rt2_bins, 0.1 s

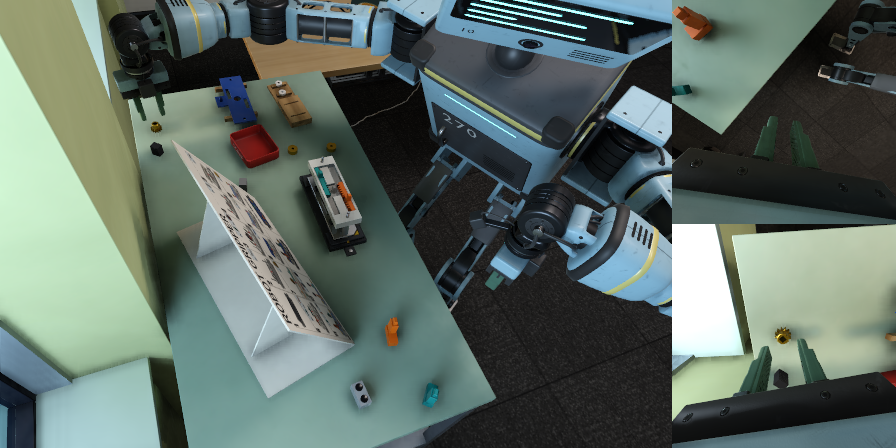R 543 -659 60, 1 1 -100, -96 30 0, 36. L 376 219 129, 0 0 -100, -100 -5 0, 19. Base. Camera 942 231 874, -48 -34 -81, -67 74 9

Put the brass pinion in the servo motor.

0 128 128 128 128 128 128 172 128 128 128 128 128 128 211 128 128 128
